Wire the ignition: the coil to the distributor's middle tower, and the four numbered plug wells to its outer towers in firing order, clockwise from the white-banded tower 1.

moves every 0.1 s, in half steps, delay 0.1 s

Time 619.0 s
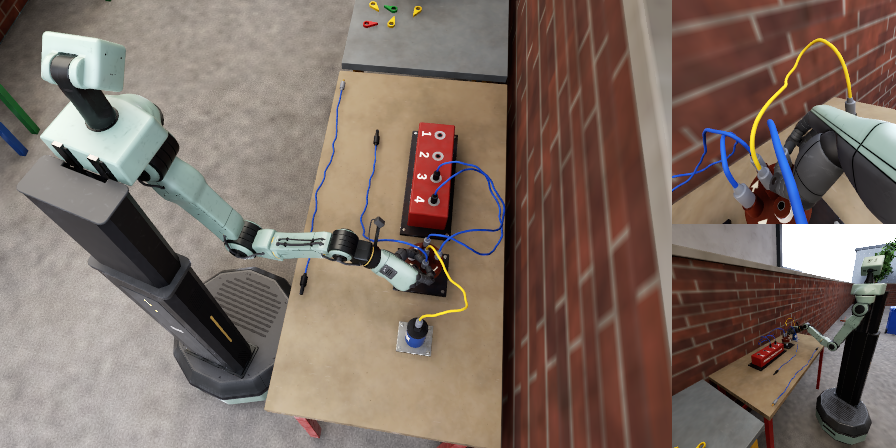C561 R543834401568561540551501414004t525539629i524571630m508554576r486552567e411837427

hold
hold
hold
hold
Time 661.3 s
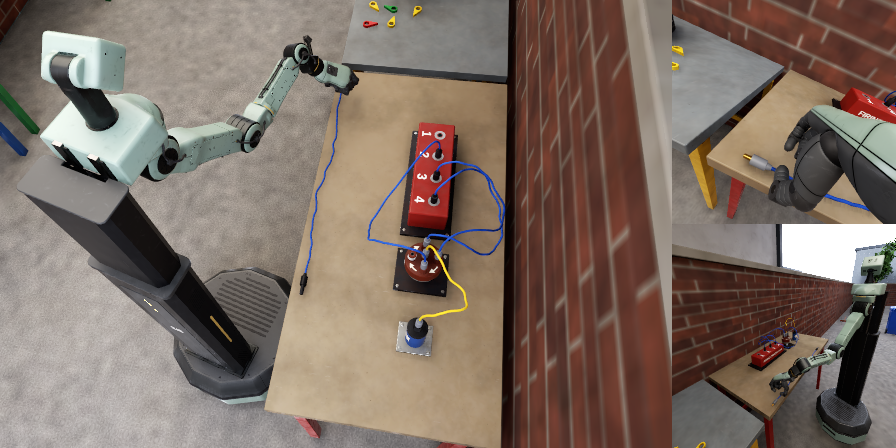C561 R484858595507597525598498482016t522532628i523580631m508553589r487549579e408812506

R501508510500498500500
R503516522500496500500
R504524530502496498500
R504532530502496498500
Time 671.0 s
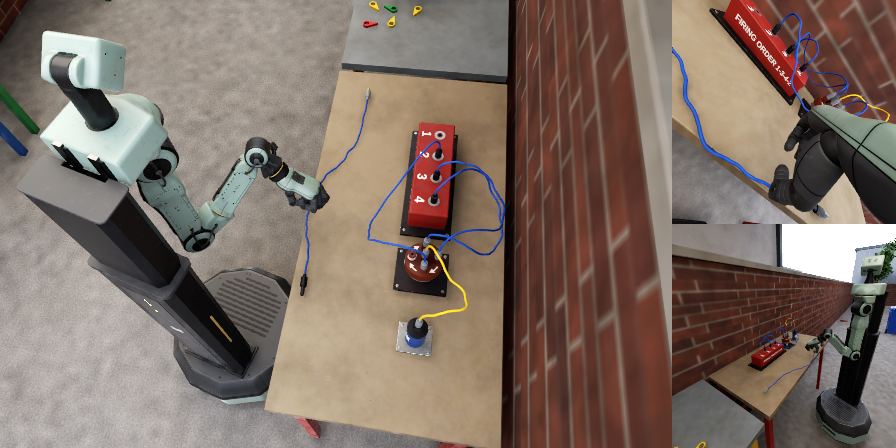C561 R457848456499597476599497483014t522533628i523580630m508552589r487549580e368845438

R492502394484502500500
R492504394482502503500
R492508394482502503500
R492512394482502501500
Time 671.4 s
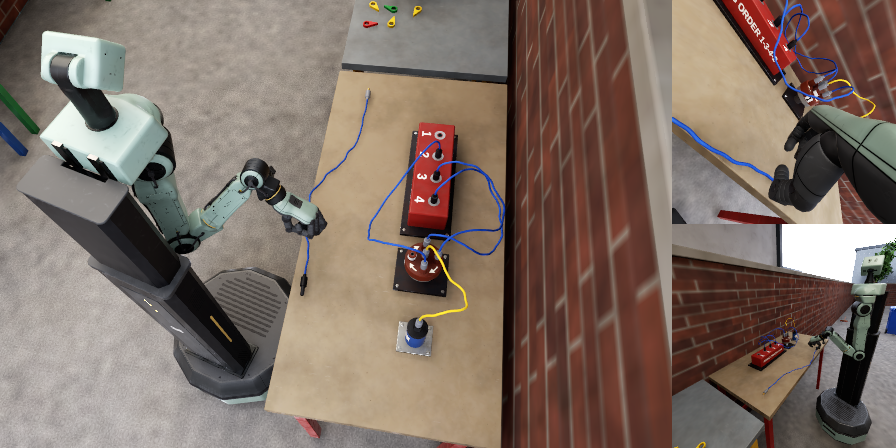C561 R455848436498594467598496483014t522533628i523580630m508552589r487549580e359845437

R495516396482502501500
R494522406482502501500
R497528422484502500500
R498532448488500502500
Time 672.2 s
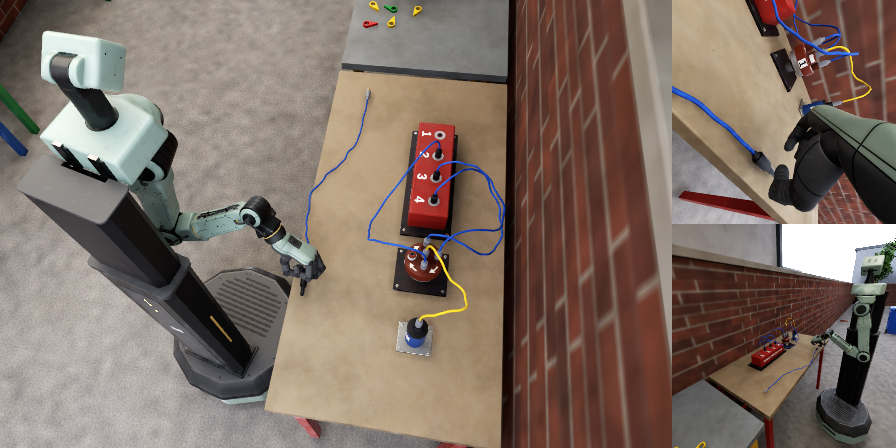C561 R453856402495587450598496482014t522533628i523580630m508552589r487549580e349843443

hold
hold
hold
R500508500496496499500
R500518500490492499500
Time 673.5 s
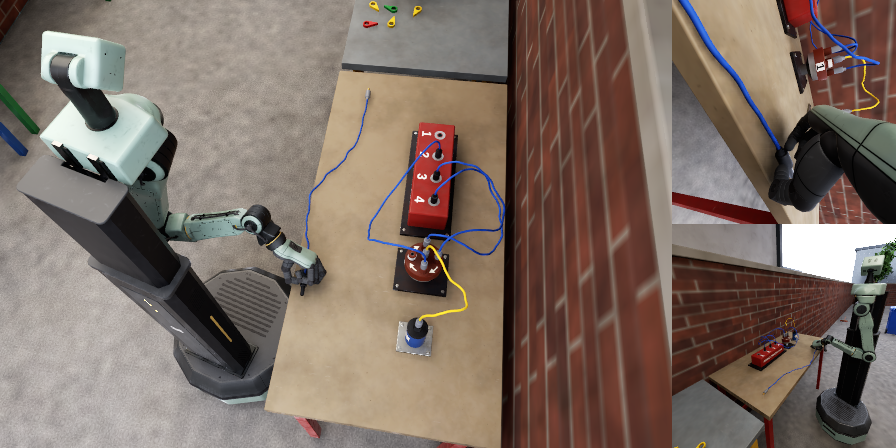C561 R453868402500581441599494492014t522533628i523580630m508552589r487549580e340840443

hold
Rt500503500i500497500
R500502500t500504500i501495500
Rt500504500
Ri500495500
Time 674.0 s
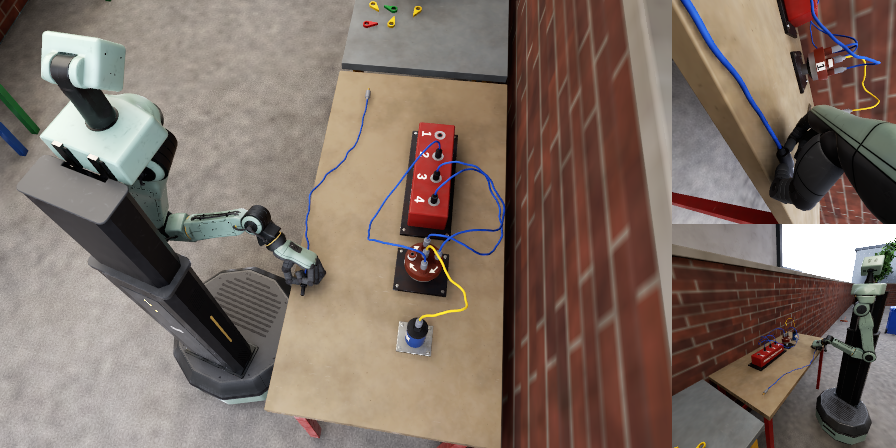C561 R453868402500581441599494492010t522536628i524577631m508552589r487549580e340840443

R500500500t500502500i500495500
Ri500495500
Rt501503498i501495497r500500499
Rt502516492i503484490m500500497r500500497
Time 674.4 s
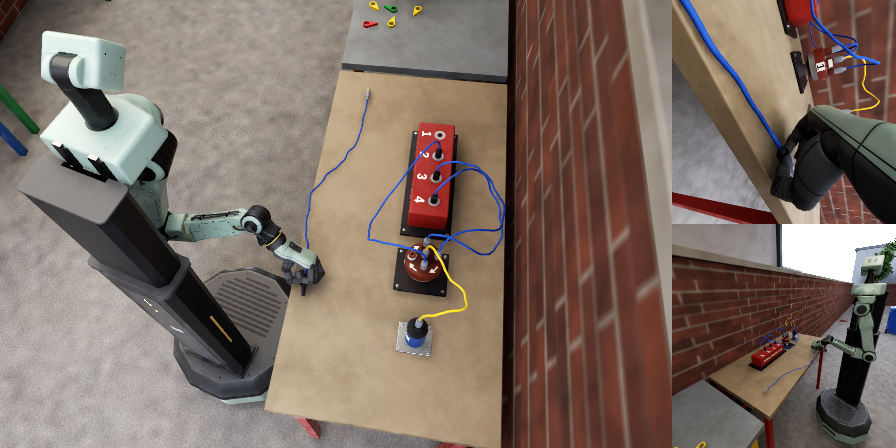C561 R453868402500581441599494492007t522537629i524573631m508552589r487549580e340840443

Rt504528484i506475482m500500496r500500496
Rt504524487i505478486
R500494500t503522490i504479488m500500496r500500497
R500482500t502517492i503482491m500500496r500500497
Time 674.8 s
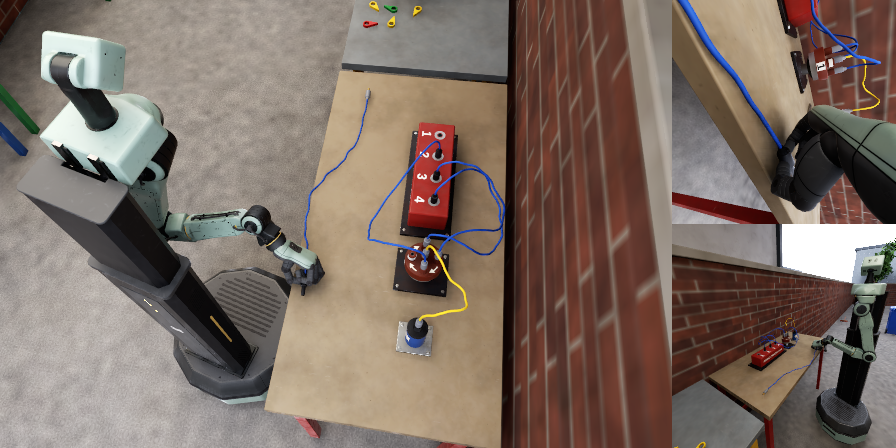C561 R453868402500581441599494492005t522539627i524572630m508552586r487549576e339840443

R506466499t502513495i503485493m500500496r500500497
R518448499502500500500t502513494m500500496r500501497
R530434500510500501500m500500496r500501497
R536426501524500498500
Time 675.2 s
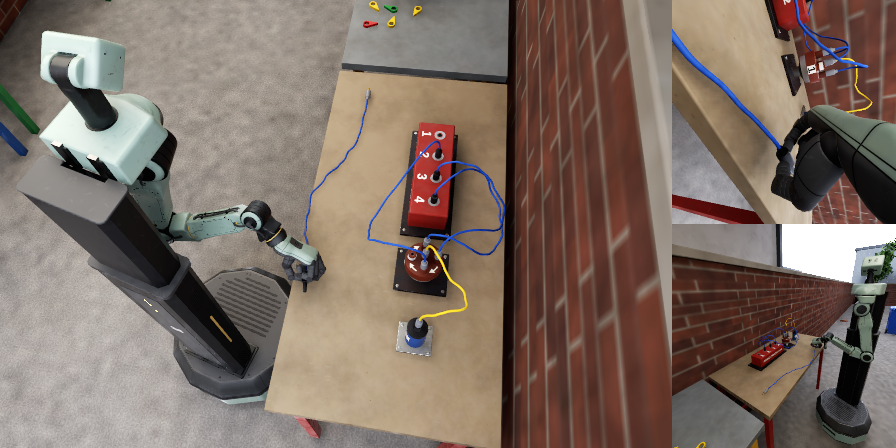C561 R456859402500582442599494492004t522539628i526572631m508553580r487549572e343842443

R536426501534500497500t502517492i501483490m500500497r500501497
R533436501538500496500t503520490i502480487m500501497r500501497
R527446504538500496500t504523488i504477485
R525452506538500494500t505526485i506474482m500501499r500501498
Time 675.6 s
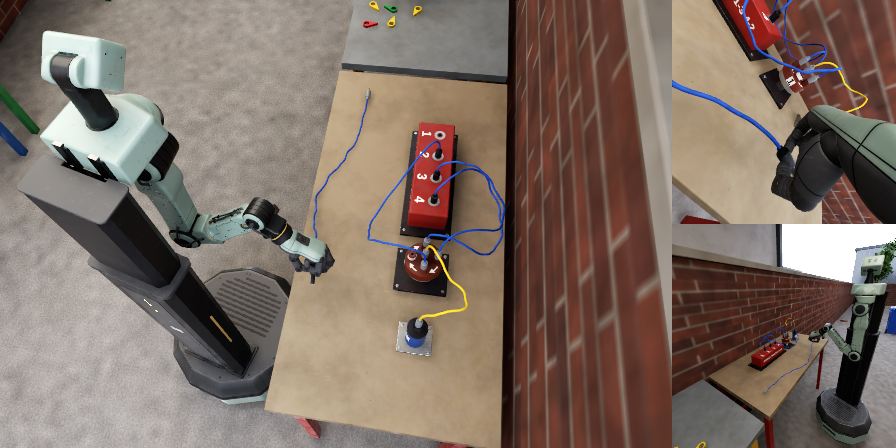C561 R463845403502593464599494491005t522539628i524572631m508553576r487551568e364845442

R525456506538500494500t505529483i506472480
R523460507538500496500t505530482i507471479
R524462509538500496500
R522466509538502496500
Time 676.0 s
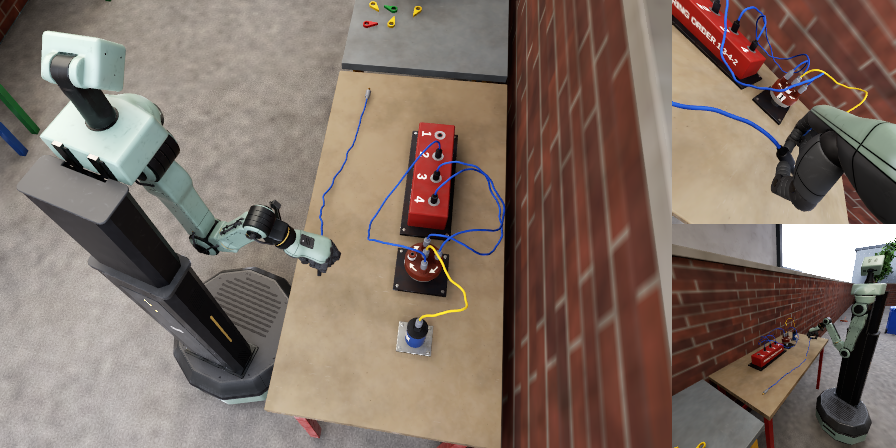C561 R468837406506599488599493489005t522539628i524572631m508554576r487551567e381845435

R522468511538500496500
R522470511538500496500
R522470511538500496500t504527484i506473481m500501499r500501500
R522472513538500494500t504524486i506475483
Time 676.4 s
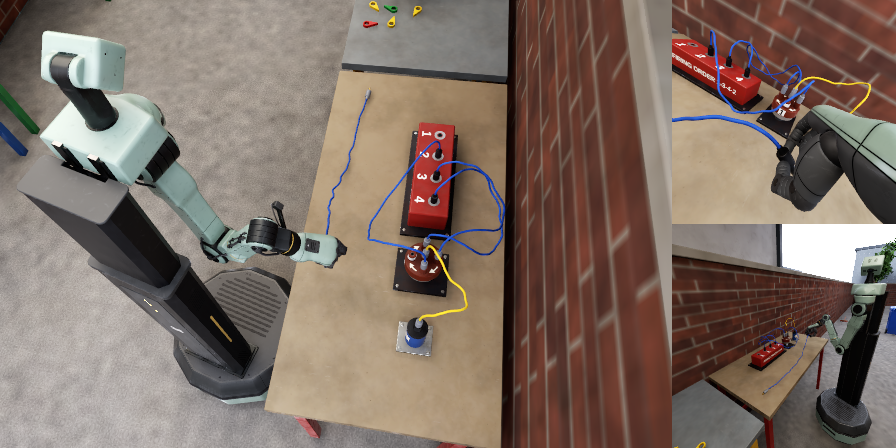C561 R474829410509598520599494487005t522539628i524572631m508554576r487551567e392843427

R522474515538500494500t503521489i505478486r500501499
R523474517538500494500t502517492i503482489m500500498
R523474519538500494500m500500499
R525474521538502494500t502515493i501484490
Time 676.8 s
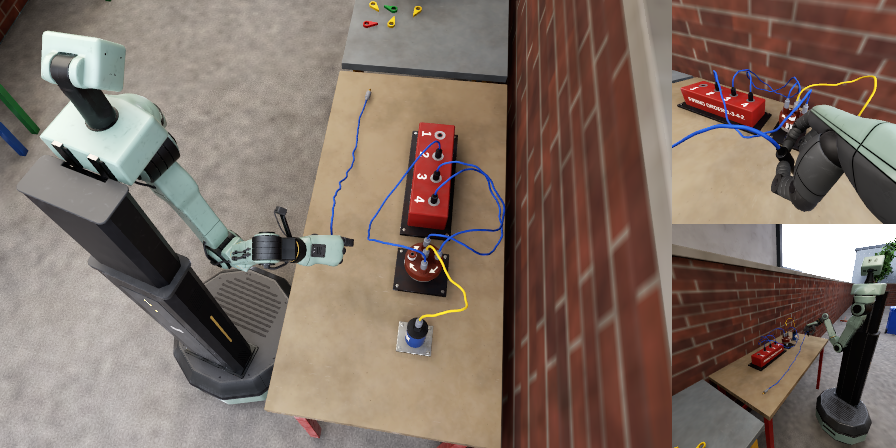C561 R479822415512588547599494486004t521540627i531571631m508555574r487553566e396841422

R526476523538502496500t505517492i493484490m500500501r500500501
R528476526538500496500t508520490i494481488
R531476530538500494500t508517492i498482489
R534476535538502494500t507514494i499484491
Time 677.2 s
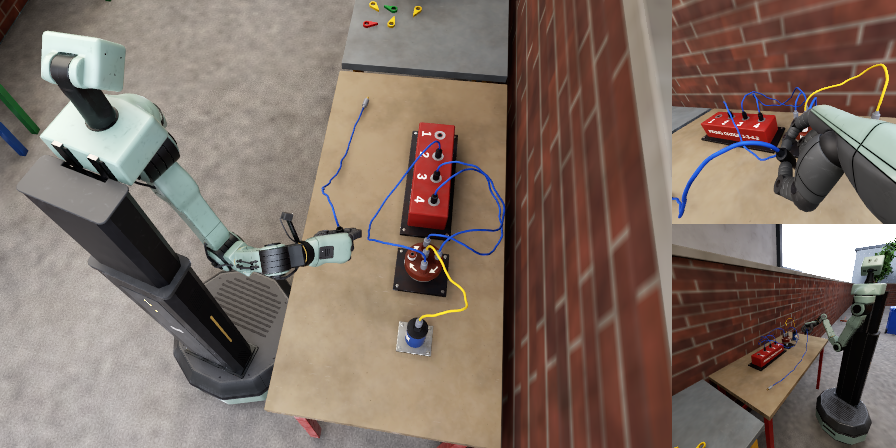C561 R484817420514573567599496484004t519540627i528571631m508555574r487553567e397840420

R537472545534504495500t506518491i503481488
R545466558525508494500t505522489i505479487
R551464569518512495500t504525486i505477484r500499500
R554464577508514499500t504528484i506474482m500499501
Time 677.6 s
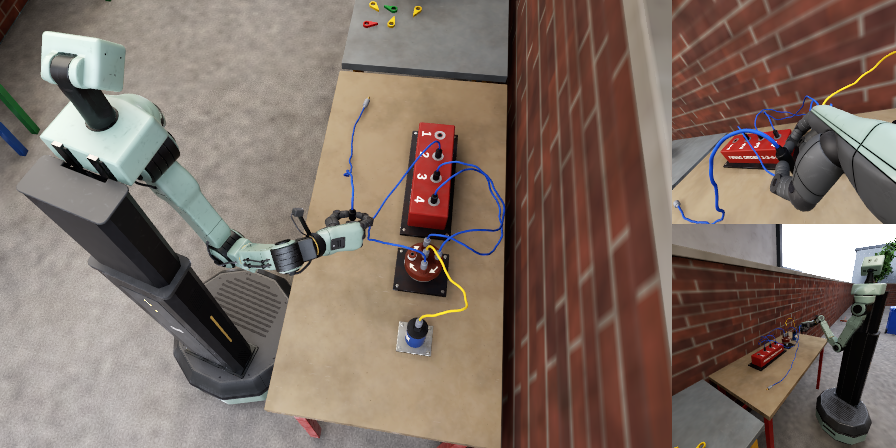C561 R494809433519553583598497479005t523539628i524571631m508555575r487553567e398840422

R554468581502516500500t505531482i507472479
R557470585500520498500t505530482
R557474587500522498500
R556478589498522498500
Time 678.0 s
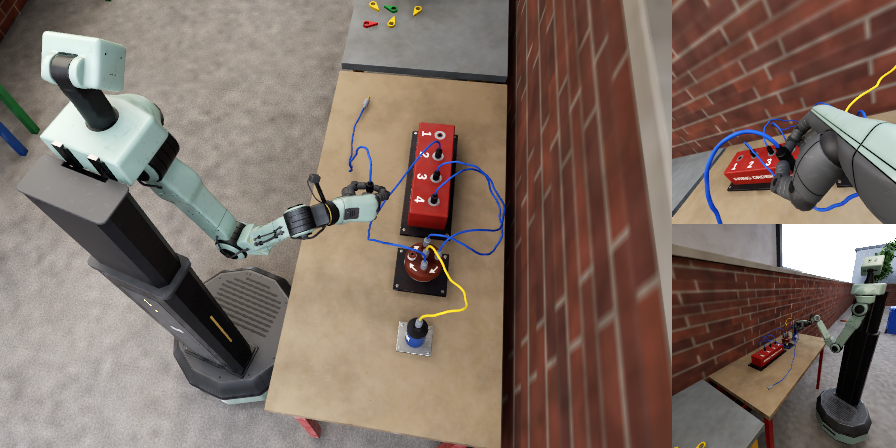C561 R507802450529551581594497467004t523539627i524572630m508554576r487552567e404840428

R556484589498522498500
R556488589500524500500
R556492589500524500500
R556496591500524498500
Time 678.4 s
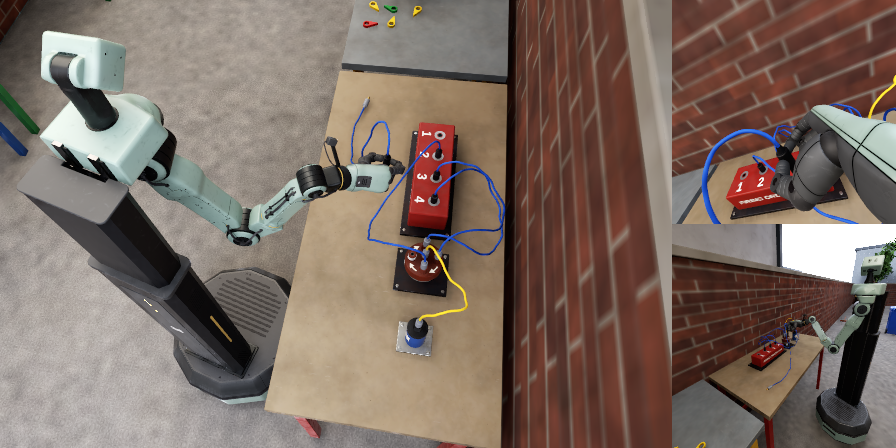C561 R520799470542551575588498452004t524540627i524572630m508554576r487552567e410838438

R556502591500526498500
R556508591498526498500
R556512589498526498500
R558518589500528500500
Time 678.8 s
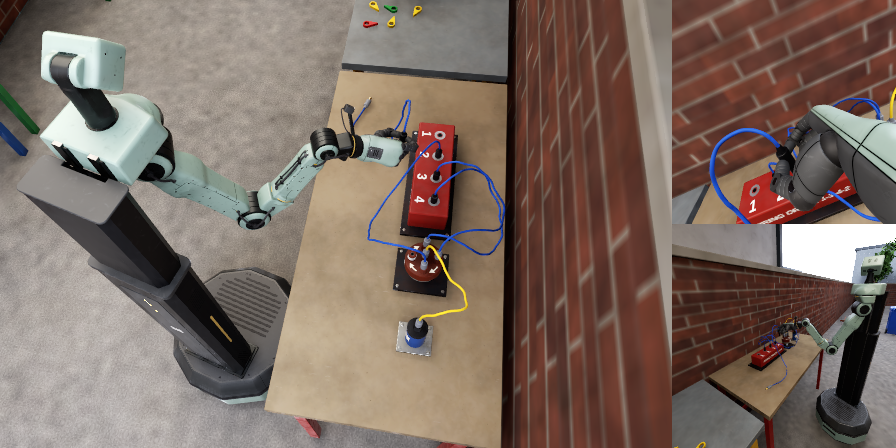C561 R533800489555551566578497438004t524540627i524572630m508554576r487552567e416835451

R559524586500528500500
R559530582498526498500
R558536576498524498500
R557542568500522498500
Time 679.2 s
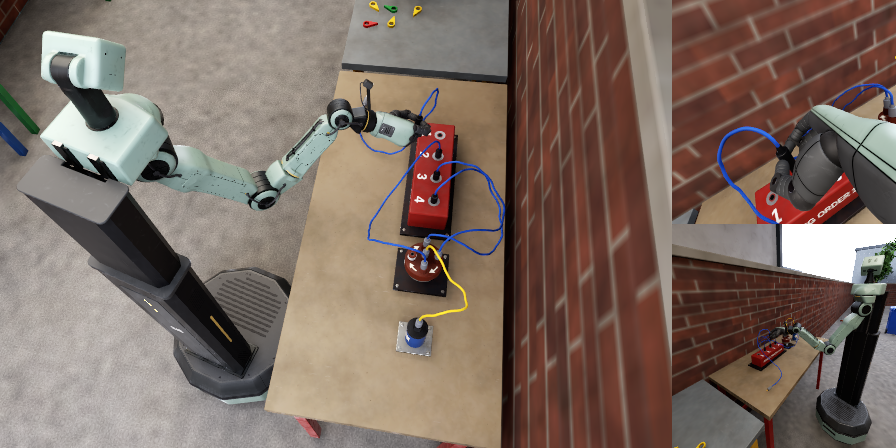C561 R547806508566551554565497424004t524540627i524572630m508554576r487552567e422829464

R555548561500520500500
R552556549498516500500t503529483i507471478
R550558539498512500500
R547562527
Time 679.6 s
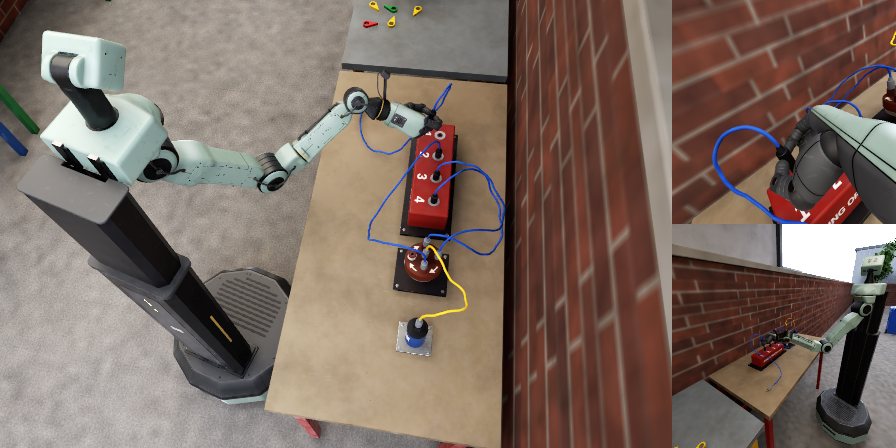C561 R559817520573551545555497416004t524540627i524572630m508554576r487552567e429820475

R543562516
R531552504
R520534497
R510518497
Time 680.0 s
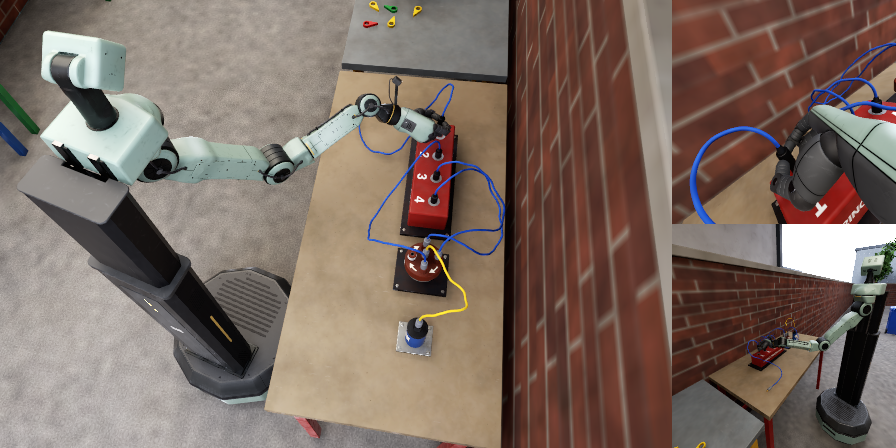C561 R567829524573552544553497415004t523540627i524572630m508554576r487552567e434815478

R504508499t504528484i507472479
Rt503524487i506475482m500501499r500501499
Rt502520490i505478485m500501497r500501498
Rt501517493i504481488
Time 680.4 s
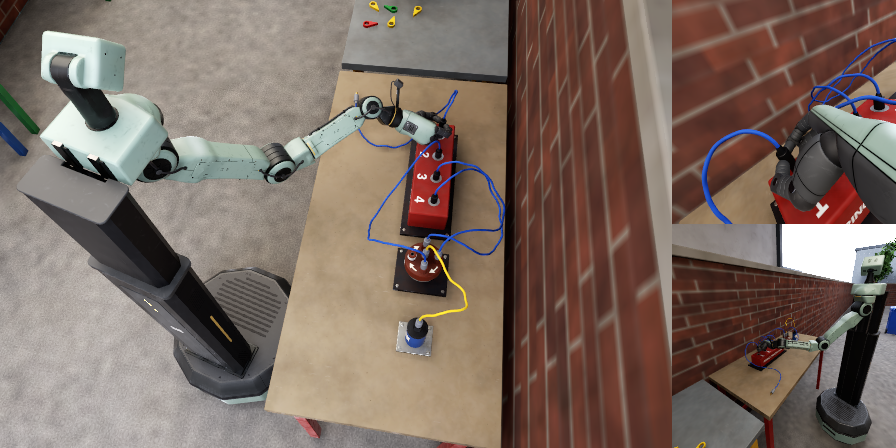C561 R568831523573552544553497415004t523539627i524572631m508554575r487552567e435814478

Rt501513495i503485491
Rt501512495m500500501
Rt502513495r500500501
hold
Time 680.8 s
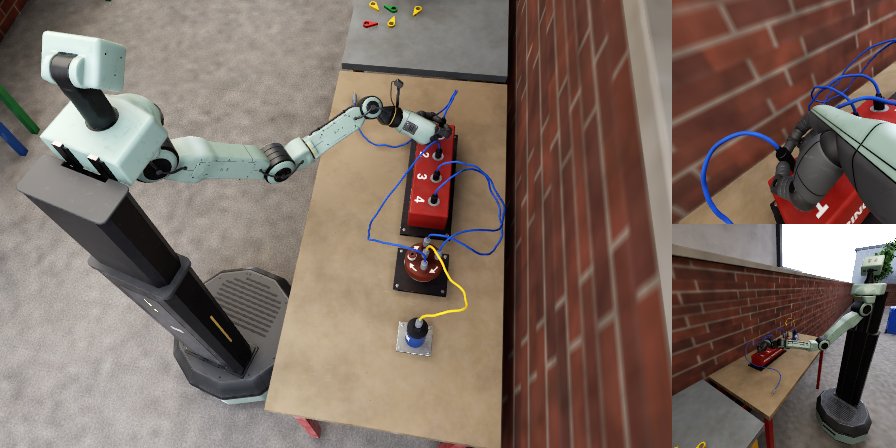C561 R568831523573552544553497415006t523538628i524572631m508555573r487552565e435814478

R500500500502502498500
R500504498505502495500m500499501r500500501
R498508500509502493500
R498510500511502490500
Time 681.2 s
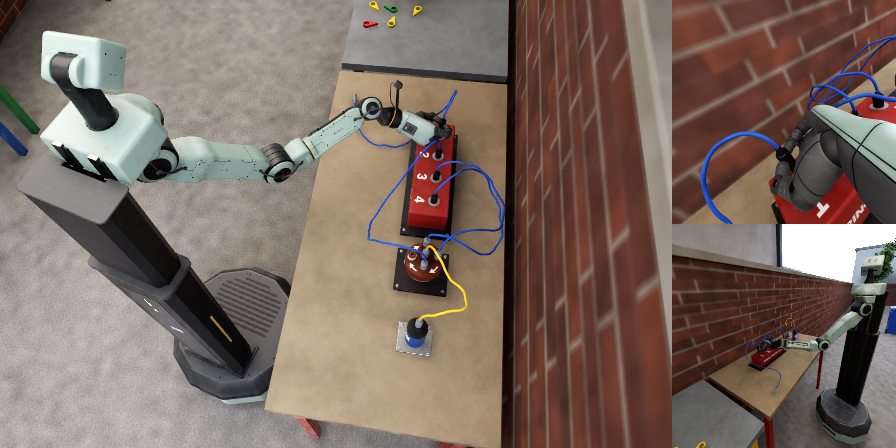C561 R568831523575550544552497415006t523538628i524571631m508555574r487552566e434814478

R500510500511502490500
R500512500507502495500
R500514500
R498512500
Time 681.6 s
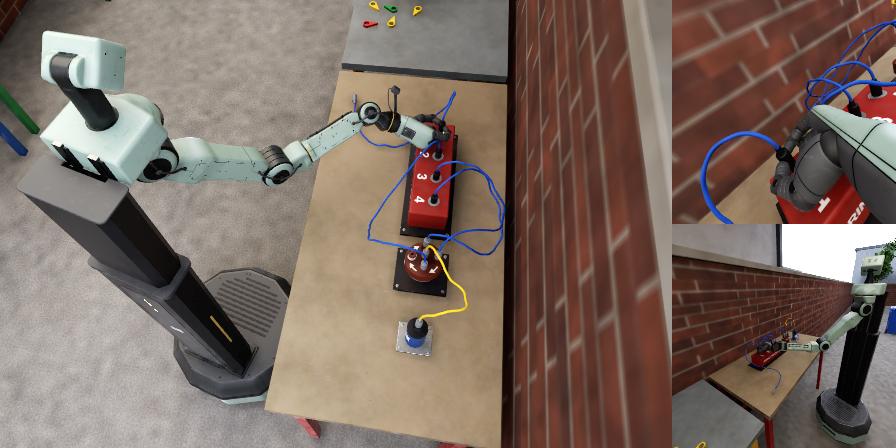C561 R568834523578542546551501414005t523538628i524571631m508554575r487552567e433815478

R498512498
hold
hold
hold
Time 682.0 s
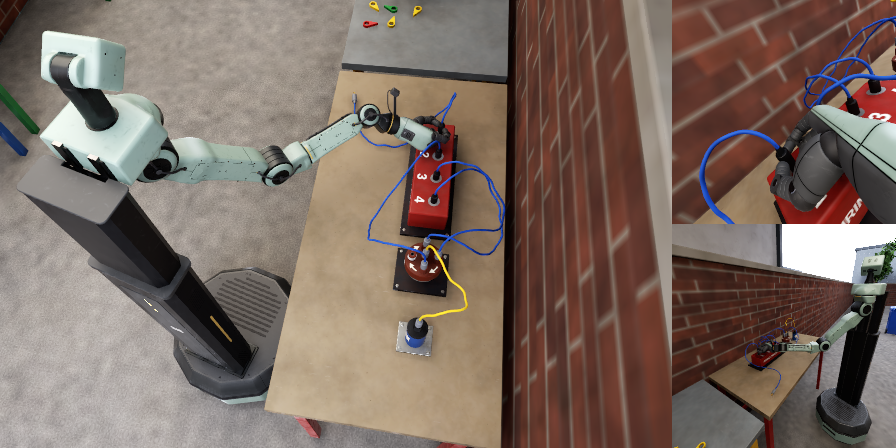C561 R568836523578542546551501414005t523538628i524571631m508554575r487552567e433816478

R502506500495500509500
R500508500488500518500
R500508500487500520500t501515494i503484490m500500501
R500508500487500522500t501514495i503486491
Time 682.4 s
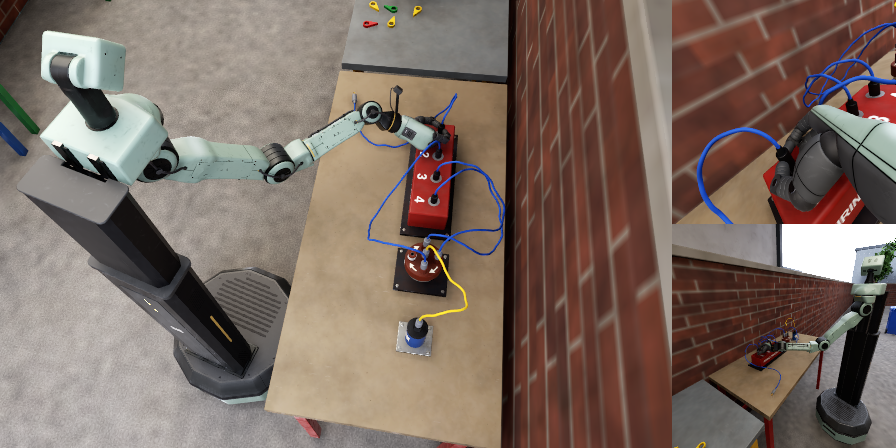C561 R568838523574551544551500414005t523538628i524571631m508554575r487552567e434814478

R500510498485500524500
R498508498486500526500t501517493i504482489
R498508498486500526500t502521490i505480486
R500508500485500524500t502524488i505477484
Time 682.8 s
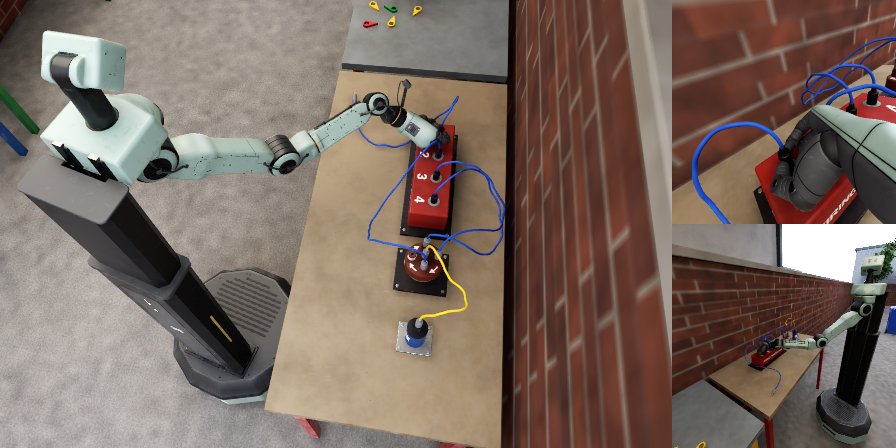C561 R568841523563568538551501414006t523538629i524571631m508554576r487552567e439808481

R498508500487500520500t503527485i506475481
R496510499490500516500t504530483i507473479
R498510498t504531481i507471477
hold
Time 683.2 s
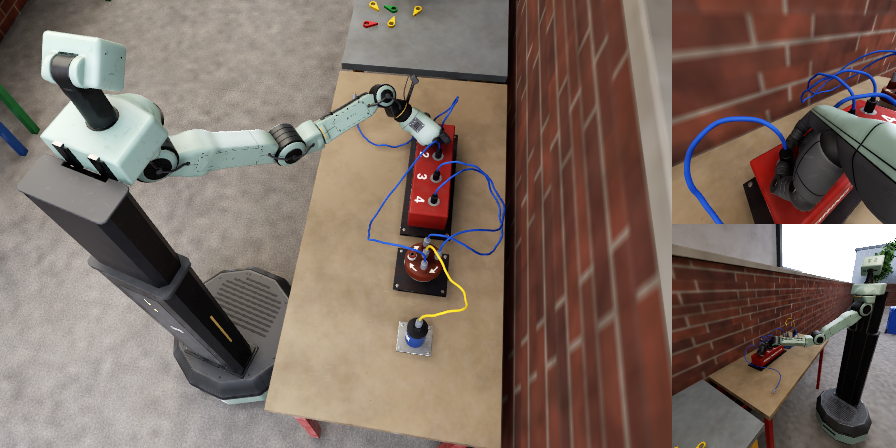C561 R568843523554578532551500414006t523538629i524571630m508554576r487552567e444799484

R496502499500500502500i507471478
hold
hold
R498500498t502524487i505477484
R500498500t501509497i502491496
